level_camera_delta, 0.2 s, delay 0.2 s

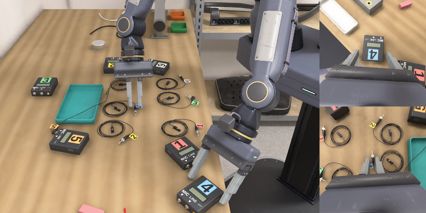R -74 562 810, 5 85 -53, -100 0 -8, 16. L 105 557 488, -47 79 -40, -65 0 76, 83. Camera 586, 0 58 81, 100 0 0

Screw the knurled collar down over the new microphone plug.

R500508497500500500500 L499511499500500500500
